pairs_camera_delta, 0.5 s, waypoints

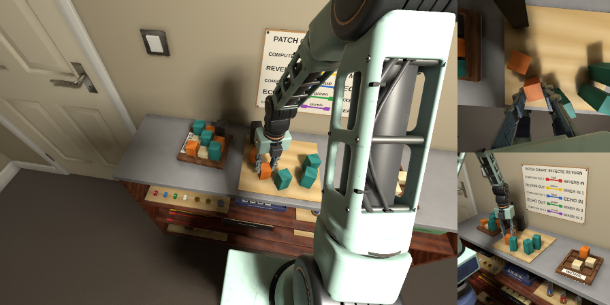R 131 50 780, 0 59 80, 98 -14 11, 39. Base. Camera 1568, 0 -59 -81

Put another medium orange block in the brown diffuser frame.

position x=+14 y=-55 z=-77 rotation rx=+0.3 ry=+0.3 rz=+0.4 grip=-39 | base forward=+0 left=+0 turn_left=+0.0
